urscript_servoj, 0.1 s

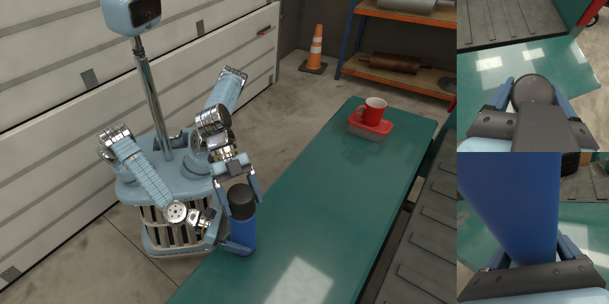R joints -44 54 -14 75 91 34 69, 581 314 64, 27 91 -31, 96 -28 0, 79. L joints 20 7 38 84 -51 61 40, 587 303 235, 66 23 -72, 32 -95 0, 76. Torso joints 252. Camera 1011 262 815, -73 3 -68, 9 99 -6
servoj([-0.7725, 0.9467, -0.2435, 1.3027, 1.5837, 0.5933, 1.2128]) # right
rq_move(41) # right
servoj([0.3531, 0.1252, 0.6561, 1.4576, -0.8889, 1.0596, 0.7052]) # left
rq_move(49) # left
set_torso([0.252])

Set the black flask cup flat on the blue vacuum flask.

servoj([-0.7716, 0.9474, -0.2428, 1.3011, 1.5833, 0.5951, 1.2164]) # right
rq_move(68) # right
servoj([0.4997, 0.0802, 0.6660, 1.4530, -0.5150, 0.9121, 0.1649]) # left
rq_move(76) # left
